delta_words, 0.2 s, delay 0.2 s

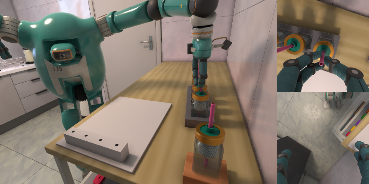R -507 35 474, 0 100 0, 97 0 25, 126, tips 0 -75 146, 12 74 147, -12 74 147. L 198 178 484, 6 100 7, -17 8 -98, 0, tips 0 9 146, 12 -10 147, -12 -3 145. Base. Camera 337, -3 38 93, 100 8 0

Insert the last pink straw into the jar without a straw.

R right 0 L up 32 open 29t500518500i500483500m500480502
